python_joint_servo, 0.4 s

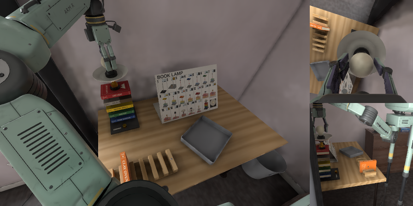R joints -39 121 82 67 -116 -108 -141, 781 -1 378, 0 0 -100, 96 27 0, 68. Torso joints 609. Base. Head -20 44. Camera 233 -27 622, 68 -24 -70, -33 -94 0
arm.servo_j([-0.680, 2.109, 1.424, 1.172, -2.033, -1.891, -2.456])
arm.gripper.move(0.068)
torso.move(0.609)
base.move(0.000, 0.000, 0.000)
head.move(-0.340, 0.769)

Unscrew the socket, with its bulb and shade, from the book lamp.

arm.servo_j([-0.665, 2.035, 1.322, 1.175, -1.935, -1.955, -1.569])
head.move(-0.340, 0.768)
